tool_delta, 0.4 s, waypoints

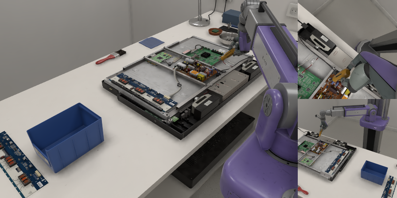R 391 590 1166, -46 75 48, 53 67 -53, 3, tips 15 29 122, 16 61 122, 7 33 70, -8 29 64, -18 31 57. Camera 1596, -1 59 80, 100 2 0

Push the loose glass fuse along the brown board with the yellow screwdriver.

R502504503500500500497t504532485i506468487m500500501r500500500l501500500
